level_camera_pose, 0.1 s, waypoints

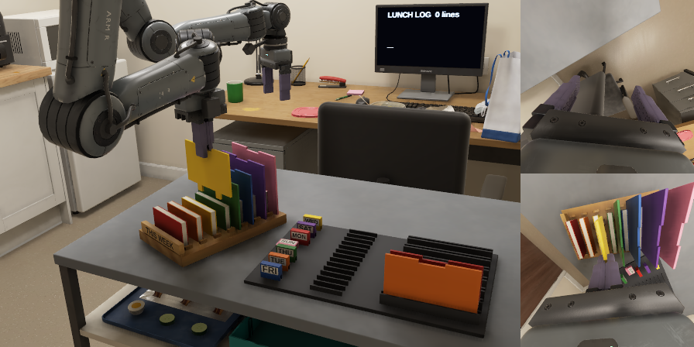R -130 371 1102, 1 100 0, 75 0 66, 4. L 31 362 1563, 0 100 0, -42 0 91, 94. Base. Camera 1410, -1 36 93, 100 4 0
R468593525501600500575500566004 L508591641500600500458500591094 B500500500

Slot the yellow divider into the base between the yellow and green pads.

R464596530500600500575500566000
